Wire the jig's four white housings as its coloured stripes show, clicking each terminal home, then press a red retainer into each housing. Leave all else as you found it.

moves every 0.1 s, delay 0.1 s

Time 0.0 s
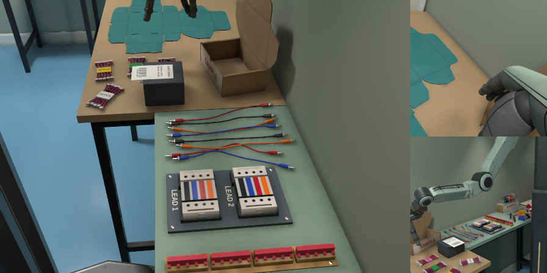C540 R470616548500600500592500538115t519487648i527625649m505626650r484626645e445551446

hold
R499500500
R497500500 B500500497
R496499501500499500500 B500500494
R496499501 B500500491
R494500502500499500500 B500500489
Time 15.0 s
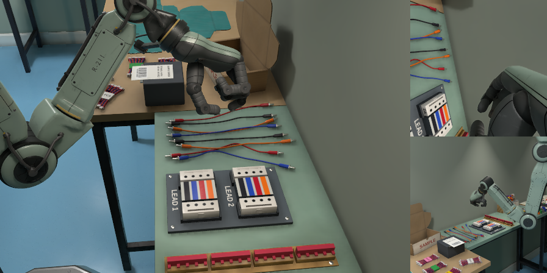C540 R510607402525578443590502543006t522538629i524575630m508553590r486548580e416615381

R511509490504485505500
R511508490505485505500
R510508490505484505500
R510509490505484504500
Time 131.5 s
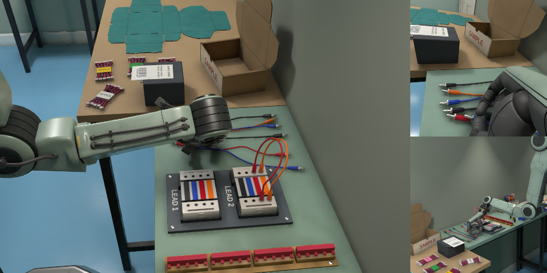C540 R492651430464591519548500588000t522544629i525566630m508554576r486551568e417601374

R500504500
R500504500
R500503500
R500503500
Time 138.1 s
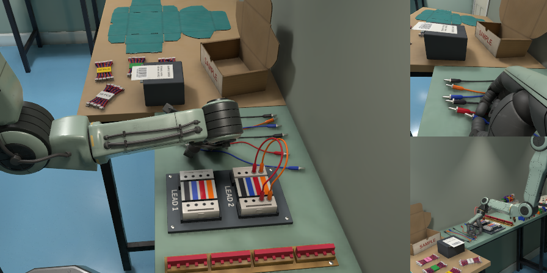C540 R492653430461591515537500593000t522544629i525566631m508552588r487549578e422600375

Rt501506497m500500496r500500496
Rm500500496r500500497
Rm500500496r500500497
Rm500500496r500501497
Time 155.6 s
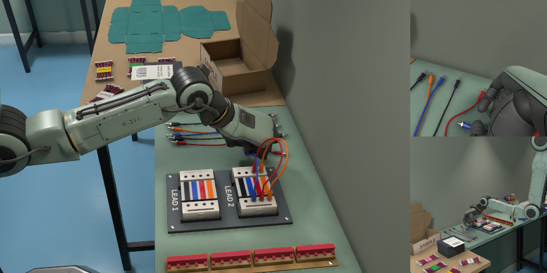C540 R525647424503595532600500492007t522538629i524575631m508552590r487549579e412602375

R500501500
hold
hold
R497502504497501501500
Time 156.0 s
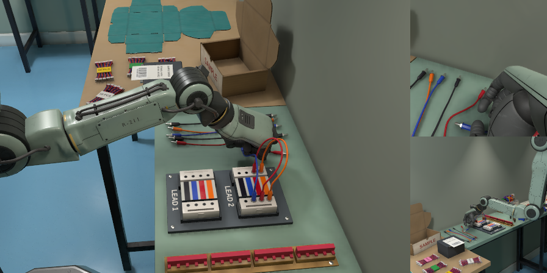C540 R525647424503595532600500492007t522538629i524575631m508552590r487549579e412602375

R495504509494502501500
R495505511492503501500
R495505509493502501500
R497506504496501500500
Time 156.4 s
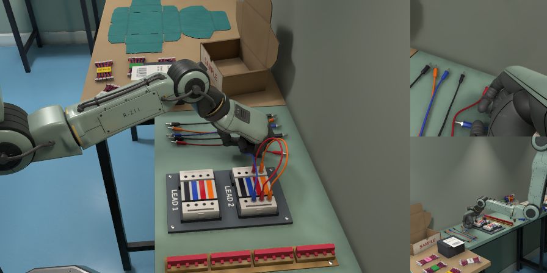C540 R523649427502597523599500489007t522538629i524575631m508552590r487549579e413602376

R498508499
R499506497
R500503498
hold
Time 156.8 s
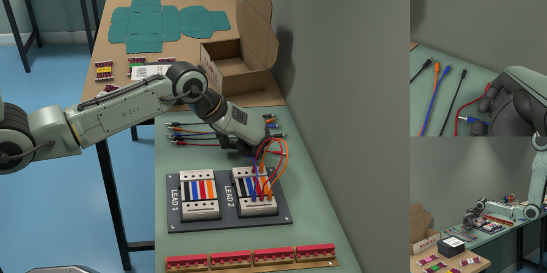C540 R522652427502598521599500488007t522538629i524575631m508552590r487549579e413602377

R500501500
hold
hold
Rt500501500i500497499
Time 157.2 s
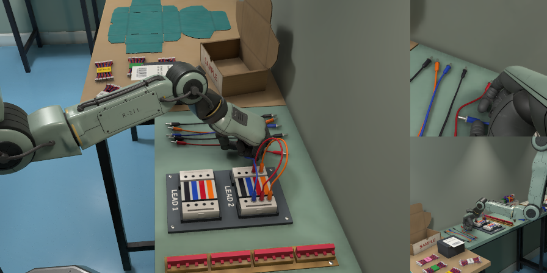C540 R522652427502598521599500488007t522538629i524575631m508552590r487549579e413602377

Rt500504500i501494499
hold
Ri501495500
Rt500503500i500495500
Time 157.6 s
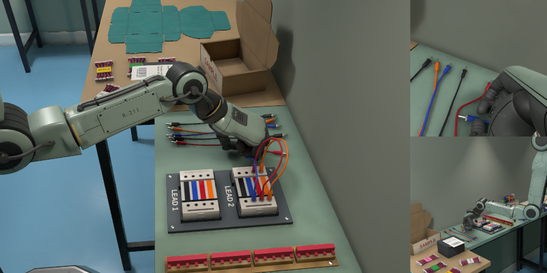C540 R522652427502598521599500488001t522541629i524570630m508552590r487549579e413602377

hold
Rt500503500i500495500
Rt500504500i501495500
Rt500499500i500499500
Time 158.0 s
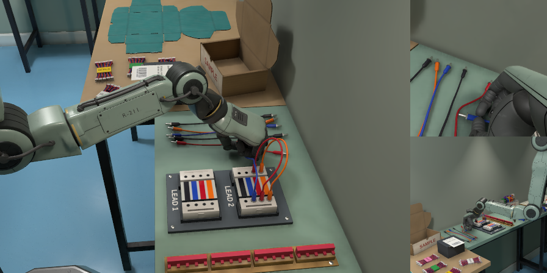C540 R522652427502598521599500488000t522543629i525565631m508553590r487549579e413602377

Rt500502498i500498498m500500499
Rt501505497i501496497m500499496r500500496
hold
Ri501495497m500500496
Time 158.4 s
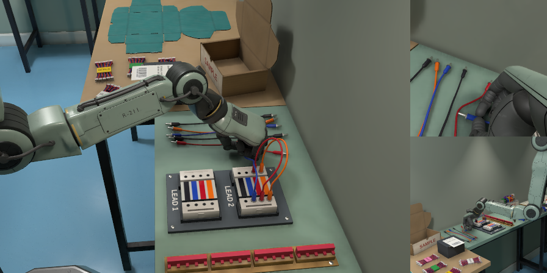C540 R522652427502598521599500488000t522544629i525565631m508552587r487549576e413602377

Rm500500496r500500497
Rm500500496r500500497
Rm500500496r500500497
Rm500500496r500501497
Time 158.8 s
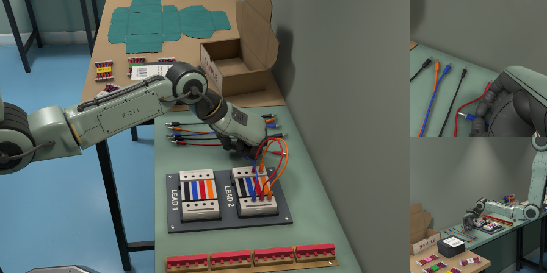C540 R522652427502598521599500488000t522544629i525565631m508552583r487549573e413602377

hold
Rm500500496r500501497
hold
Rm500501497r500501497
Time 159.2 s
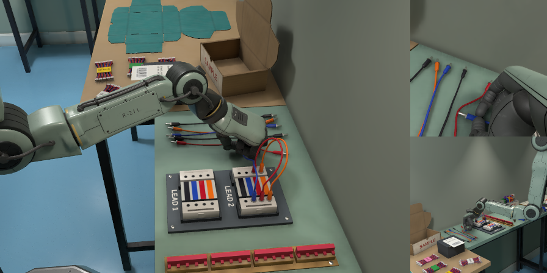C540 R522652427502598521599500488000t522544629i525565631m508552577r487550569e413602377

hold
hold
R500497500
R500494500
